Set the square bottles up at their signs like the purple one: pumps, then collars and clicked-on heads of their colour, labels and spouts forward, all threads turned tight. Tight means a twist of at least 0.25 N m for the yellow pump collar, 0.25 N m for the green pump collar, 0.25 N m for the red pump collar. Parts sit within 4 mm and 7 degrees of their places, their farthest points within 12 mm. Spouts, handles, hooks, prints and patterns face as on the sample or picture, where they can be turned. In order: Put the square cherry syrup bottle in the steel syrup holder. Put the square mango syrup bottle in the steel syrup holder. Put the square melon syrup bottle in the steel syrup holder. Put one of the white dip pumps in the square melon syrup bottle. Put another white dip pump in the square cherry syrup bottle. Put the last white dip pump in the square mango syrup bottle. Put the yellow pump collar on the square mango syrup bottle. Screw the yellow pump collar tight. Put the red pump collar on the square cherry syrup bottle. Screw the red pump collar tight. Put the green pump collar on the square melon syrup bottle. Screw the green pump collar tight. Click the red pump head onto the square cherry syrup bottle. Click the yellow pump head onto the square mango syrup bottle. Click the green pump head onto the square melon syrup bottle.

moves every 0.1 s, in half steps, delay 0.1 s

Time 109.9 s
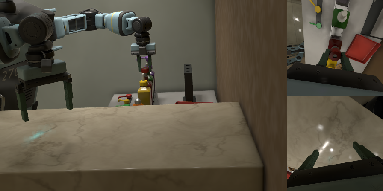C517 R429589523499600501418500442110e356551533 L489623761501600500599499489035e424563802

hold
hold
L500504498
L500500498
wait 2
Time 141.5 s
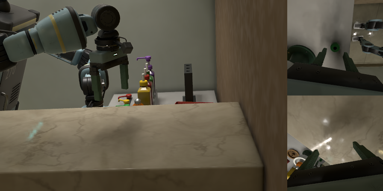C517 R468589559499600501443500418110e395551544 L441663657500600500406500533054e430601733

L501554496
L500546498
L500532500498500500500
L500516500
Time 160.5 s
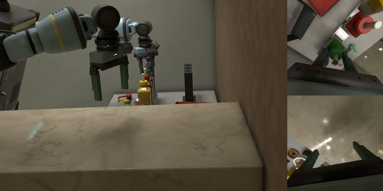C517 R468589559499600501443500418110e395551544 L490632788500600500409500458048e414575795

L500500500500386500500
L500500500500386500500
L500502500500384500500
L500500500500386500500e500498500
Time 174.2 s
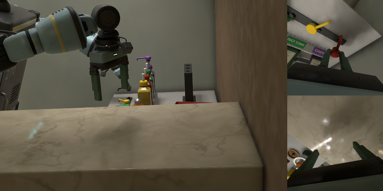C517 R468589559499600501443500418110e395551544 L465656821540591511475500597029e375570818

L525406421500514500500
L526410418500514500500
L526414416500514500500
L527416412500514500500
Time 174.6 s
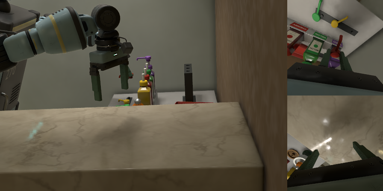C517 R468589559499600501443500418110e395551544 L470635804541591507485499599029e375567818

L528420408500514500500
L529428404500516500500e553500483
L530432398500516500500e567496475
L529440402500512500500e567496471
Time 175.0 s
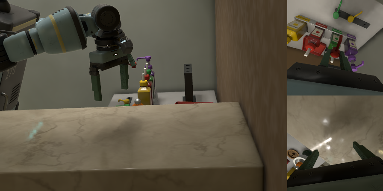C517 R468589559499600501443500418110e395551544 L476618783541591502496500600029e384567815

L528450408502512500500e566498469
L524458427500510500500
L514478454500506500500
L507486475
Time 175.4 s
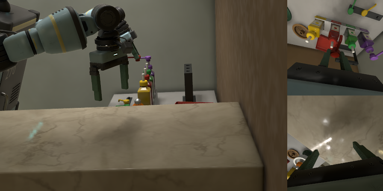C517 R468589559499600501443500418110e395551544 L482607765541591499505499600029e398566809

L502494490500502500500
hold
hold
hold
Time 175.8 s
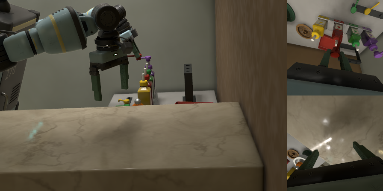C517 R468589559499600501443500418110e395551544 L483604761541591498507499600029e400566807

L510510502
L520522502
L528534502498498500500
L532540503
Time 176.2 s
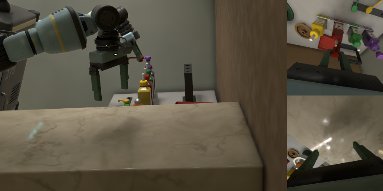C517 R468589559499600501443500418110e395551544 L486608761541591498506499600029e401567806

L522540503
L510532500
L502524500
L500518500
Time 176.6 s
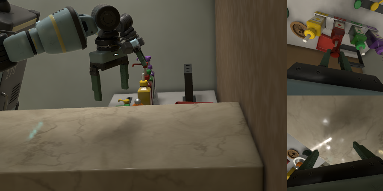C517 R468589559499600501443500418110e395551544 L490616761541591498506500600029e404570805

L500510500498498502500
L500510500
L500510500500500502500
hold
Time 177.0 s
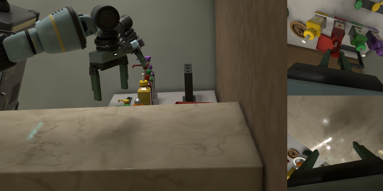C517 R467589559499600501443500418110e395551544 L490616761541591497505501600029e404571805

L500508500
L500500500
L500490500
hold
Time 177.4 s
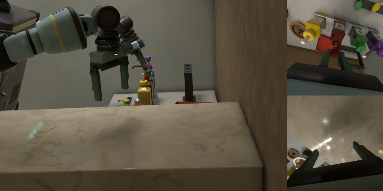C517 R468589559499600501443500418110e395551544 L490617761541591497505501600029e404571805

hold
hold
L500502500
L500504500
L500508500
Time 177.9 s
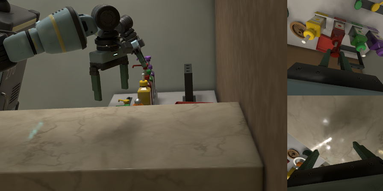C517 R468589559499600501443500418110e395551544 L490617761541591497505501600029e404571805

L500508500
L500508500
L500508500
L500508498
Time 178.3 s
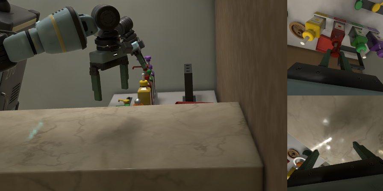C517 R468589559499600501443500418110e395551544 L490618761541591497505500600029e404571805

L500510500
hold
hold
L500508498
hold
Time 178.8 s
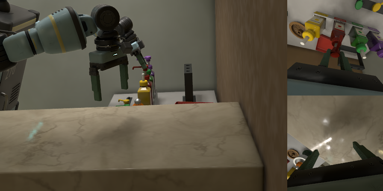C517 R467590559499600501443500418110e395551544 L490618761541591498505500600029e403571805

L500508500
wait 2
L500508502
L502508500
L504508501
L502508498
hold
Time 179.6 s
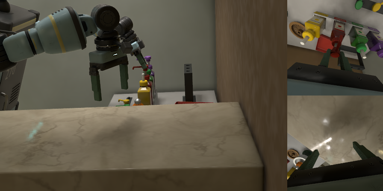C517 R467589559499600501443500418110e395551544 L490618761541591497505501600029e403571805

L501510496
hold
L498508498
L497508497
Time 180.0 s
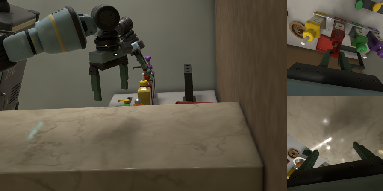C517 R467589559499600501443500418110e395551544 L490618761541591498505500600029e404571805

L498508500
L498508502
L497508503
hold
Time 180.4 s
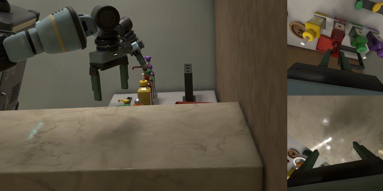C517 R468589559499600501443500418110e395551544 L490618761541591498505500600029e403571805

L496510501
L498508502
L499508504
L501510504
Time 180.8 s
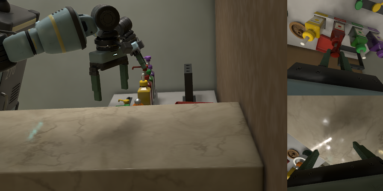C517 R467589559499600501443500418110e395551544 L489618762542591497505501600029e403571805

L502510502
L503510503
hold
L503508503
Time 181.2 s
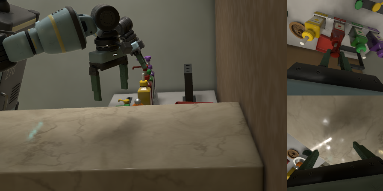C517 R467589559499600501443500418110e395551544 L490618762541591497505501600029e403571805

L506510501
hold
L502508498
L502508498
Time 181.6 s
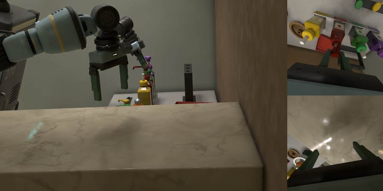C517 R467589559499600501443500418110e395551544 L490618762541591497505501600029e404572805

L502508498
L501510496
hold
L497508495
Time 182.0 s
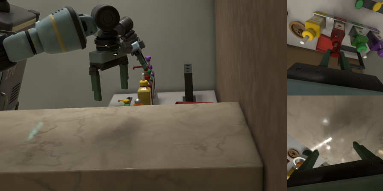C517 R467589559499600501443500418110e395551544 L490618761541591498505500600029e404572804

L497508495
hold
L498510500
hold
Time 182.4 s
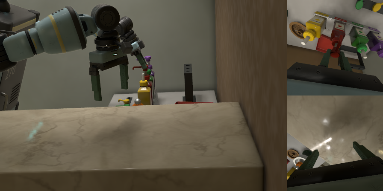C517 R467589559499600501443500418110e395551544 L490618761541591498505500600029e404572804

L496508499
hold
L498510502
L496510501
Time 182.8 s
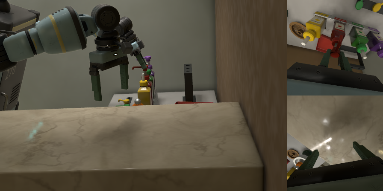C517 R468589559499600501443500418110e395551544 L490618761541591498505500600029e403572805

L494510501
L496508501
L498510502
L498510502
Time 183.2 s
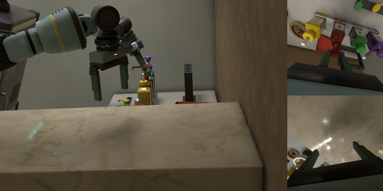C517 R468589559499600501443500418110e395551544 L489618761542591498505500600029e403572805

L498510502
L497510503
L499510504
L501510506
hold
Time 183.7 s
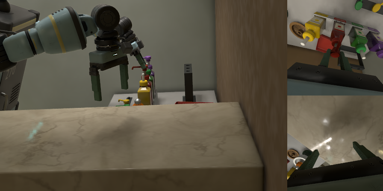C517 R467589559499600501443500418110e395551544 L489618762542591497505501600029e402572805

L501510506
hold
L502510502
hold
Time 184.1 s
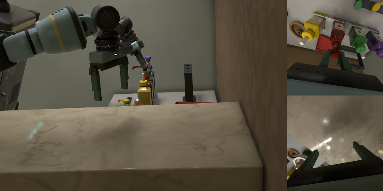C517 R467589559499600501443500418110e395551544 L490618762542591497505501600029e402572805

L503510503
L503510503
L504510501
L504510499
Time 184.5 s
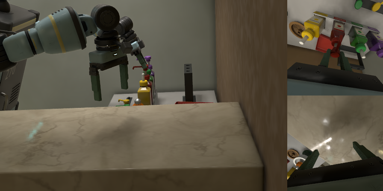C517 R467589559499600501443500418110e395551544 L490618762541591497505501600029e403572805

L504510501
L504510501
hold
L502510498
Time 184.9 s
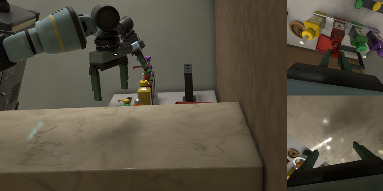C517 R467589559499600501443500418110e395551544 L491618762541591497505501600029e404572805

hold
L502508498
hold
L500510498
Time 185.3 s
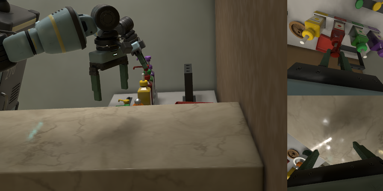C517 R467589559499600501443500418110e395551544 L491618761541591497505501600029e404572804

L499510496
L497508493
hold
L501510496
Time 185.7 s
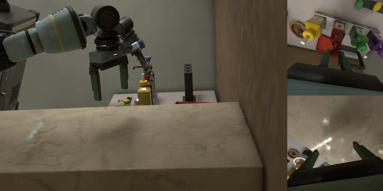C517 R467589559499600501443500418110e395551544 L490618761541591498505500600029e404572804

L498510498
L497510497
hold
L498510500
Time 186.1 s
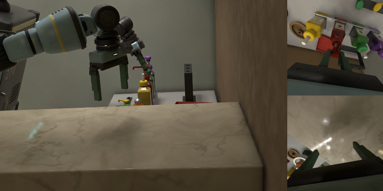C517 R467589559499600501443500418110e395551544 L490618760541591498505500600029e404572804

hold
L496508499
L496510499
hold
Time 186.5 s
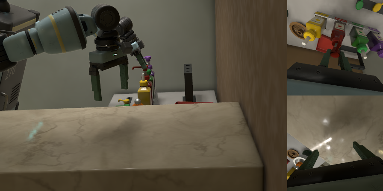C517 R467589559499600501443500418110e395551544 L490618760541591498505500600029e404572805

L496510501
L494510501
L494510501
L494510501
